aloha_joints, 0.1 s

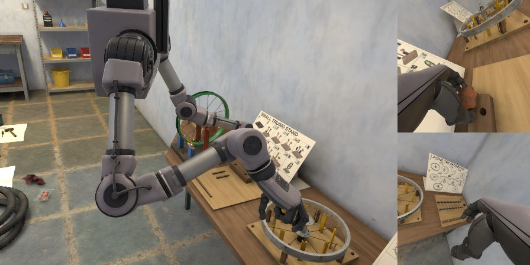R joints -4 38 126 17 -86 41, 441 -419 361, 0 0 -100, 93 -37 0, 64, tips 14 7 124, 24 86 125, 5 87 126, -11 40 66, -27 38 60. L joints 21 8 55 37 -49 -53, 545 279 61, 0 0 -100, -83 56 0, 53, tips 15 -12 124, 24 -80 125, 5 -80 125, -11 -40 65, -27 -38 59. Torso joints 677. Base. Camera 202 -1013 871, 4 90 -42, 100 -1 6
[0.359, 0.135, 0.959, 0.650, -0.861, -0.926, 0.55, 0.015, -0.012, 0.124, 0.024, -0.080, 0.125, 0.005, -0.080, 0.125, -0.011, -0.040, 0.065, -0.027, -0.038, 0.059, -0.074, 0.665, 2.202, 0.294, -1.504, 0.712, 0.67, 0.014, 0.007, 0.124, 0.024, 0.086, 0.125, 0.005, 0.087, 0.126, -0.011, 0.040, 0.066, -0.027, 0.038, 0.060, 0.677, 0.000, 0.000, 0.000]

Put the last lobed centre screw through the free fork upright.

[0.359, 0.135, 0.959, 0.650, -0.861, -0.926, 0.39, 0.018, -0.047, 0.116, 0.023, -0.062, 0.122, 0.005, -0.064, 0.121, -0.011, -0.040, 0.062, -0.027, -0.038, 0.056, -0.074, 0.665, 2.202, 0.294, -1.505, 0.712, 0.68, 0.014, 0.007, 0.124, 0.024, 0.085, 0.125, 0.005, 0.087, 0.126, -0.012, 0.040, 0.066, -0.027, 0.038, 0.060, 0.677, 0.000, 0.000, 0.000]
